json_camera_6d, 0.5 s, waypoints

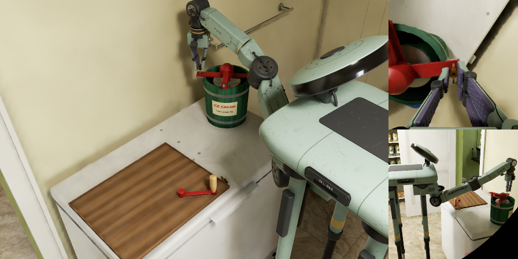R 24 -270 1640, 4 78 62, -96 -15 25, 13. Base. Camera 1067, -4 -78 -62
{"arm": {"position": [0.024, -0.270, 1.640], "rotation": [-0.287, 0.603, -0.745, -0.957, -0.147, 0.250], "gripper": 0.013}, "base": [0.000, 0.000, 0.000]}

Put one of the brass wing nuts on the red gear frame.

{"arm": {"position": [0.024, -0.260, 1.648], "rotation": [-0.286, 0.601, -0.746, -0.957, -0.147, 0.248], "gripper": 0.000}, "base": [0.000, 0.000, 0.000]}
